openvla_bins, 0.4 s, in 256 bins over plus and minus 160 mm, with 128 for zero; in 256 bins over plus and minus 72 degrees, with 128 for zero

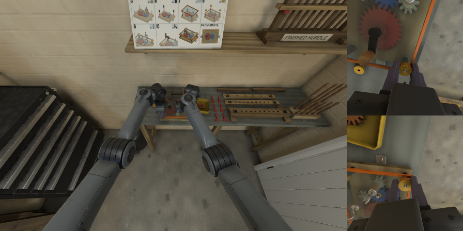R 95 -8 783, 0 56 83, 30 79 -54, 26. L -82 -11 783, 0 56 83, 5 83 -56, 25. Base. Head 0 56. Camera 708, 0 -56 -83

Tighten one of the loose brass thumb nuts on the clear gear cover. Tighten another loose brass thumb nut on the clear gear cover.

128 128 128 128 180 204 41 128 128 128 128 179 203 41 128 128 128 128 128
